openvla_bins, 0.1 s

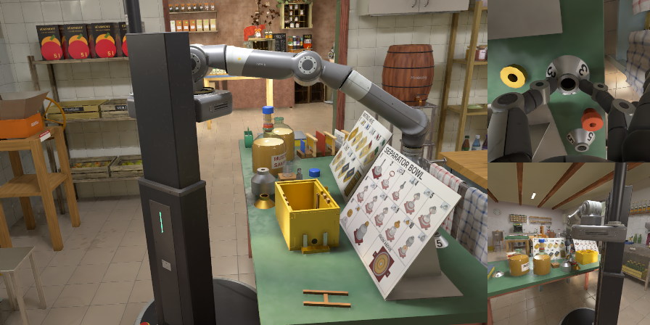R 567 139 1355, 4 95 32, 98 2 -20, 32, tips 0 -30 175, 30 117 163, 0 26 178, -30 116 164. Base. Camera 629, -4 -95 -32

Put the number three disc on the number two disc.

128 127 128 128 128 128 29 128 128 128 128 126 130 128 127 128 128 126 129 128 128 128
